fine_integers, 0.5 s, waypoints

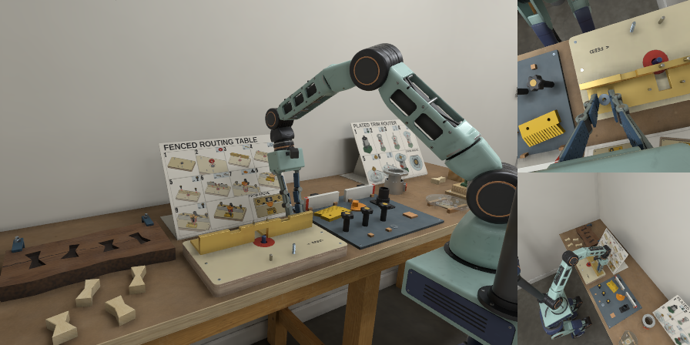R 498 156 74, -32 -1 -95, 0 100 -1, 24. Base. Camera -291 760 474, 82 -50 -28, -51 -86 2
49790,15575,7413,-72,-28108,151,2376,0,0,0

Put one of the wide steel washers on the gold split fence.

50155,15480,6122,-68,-28128,146,2016,1,14,0
